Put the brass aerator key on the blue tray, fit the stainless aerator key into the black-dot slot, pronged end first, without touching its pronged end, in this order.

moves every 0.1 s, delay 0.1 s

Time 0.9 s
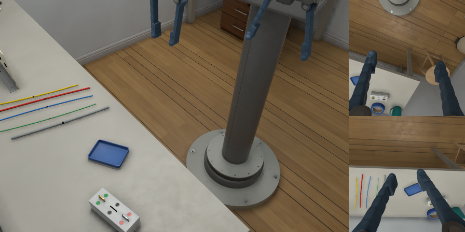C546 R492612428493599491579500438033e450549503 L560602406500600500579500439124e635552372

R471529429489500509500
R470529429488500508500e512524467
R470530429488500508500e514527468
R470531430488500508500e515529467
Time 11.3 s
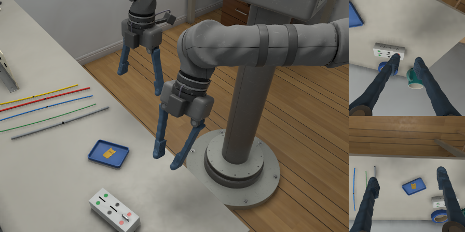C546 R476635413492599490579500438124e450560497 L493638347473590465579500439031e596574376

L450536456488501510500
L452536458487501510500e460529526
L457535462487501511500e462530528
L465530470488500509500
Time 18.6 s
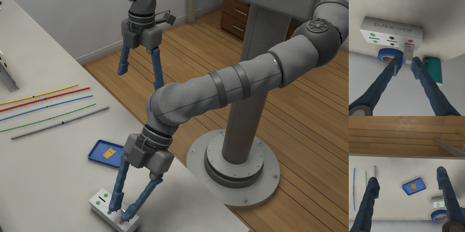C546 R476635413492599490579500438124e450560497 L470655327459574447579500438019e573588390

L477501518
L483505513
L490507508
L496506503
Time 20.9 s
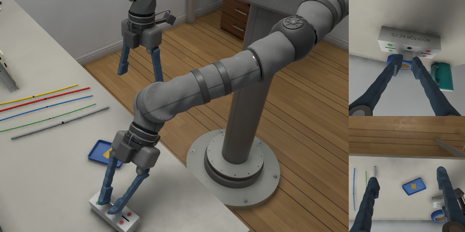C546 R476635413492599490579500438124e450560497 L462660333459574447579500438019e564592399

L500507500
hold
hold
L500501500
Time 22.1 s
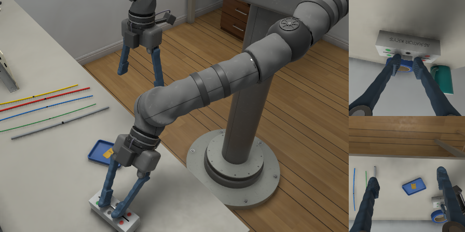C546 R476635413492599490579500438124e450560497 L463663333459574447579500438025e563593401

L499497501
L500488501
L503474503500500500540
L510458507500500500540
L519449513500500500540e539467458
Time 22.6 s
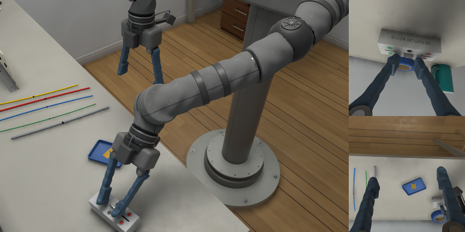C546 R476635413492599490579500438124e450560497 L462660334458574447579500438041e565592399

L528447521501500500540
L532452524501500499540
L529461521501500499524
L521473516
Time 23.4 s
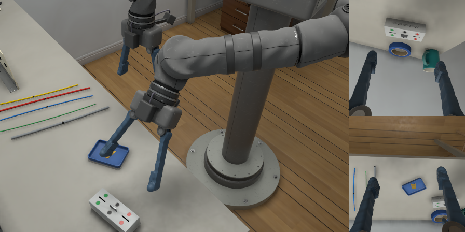C546 R476635413492599490579500438124e450560497 L474638342459574447579500438124e583576382

hold
hold
hold
hold
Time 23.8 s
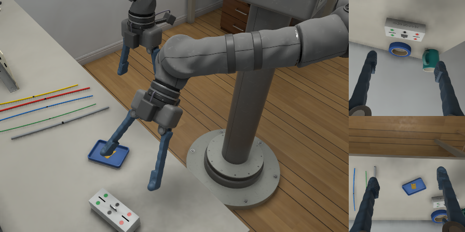C546 R476635413492599490579500438124e450560497 L474638342459574447579500438124e584576381

hold
hold
hold
hold
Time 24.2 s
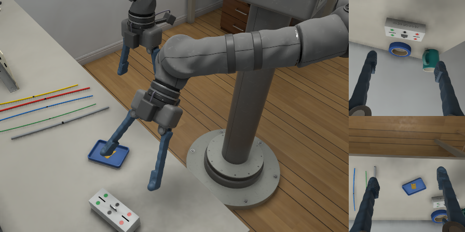C546 R476635413492599490579500438124e450560497 L474638342459574447579500438124e584576381

hold
hold
hold
hold
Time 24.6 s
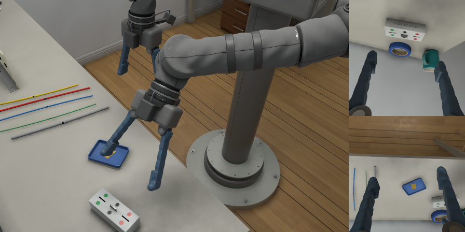C546 R476635413492599490579500438124e450560497 L474638342459574447579500438124e584576381

done
